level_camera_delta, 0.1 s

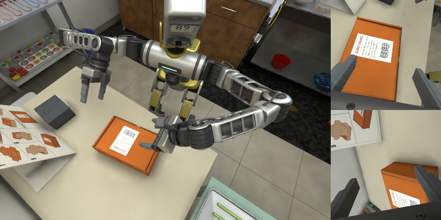R -277 541 371, -28 71 -65, 29 71 65, 90. L -41 531 220, -70 65 31, 41 1 91, 90. Base. Camera 728, 3 86 51, 100 -3 0

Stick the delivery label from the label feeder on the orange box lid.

done
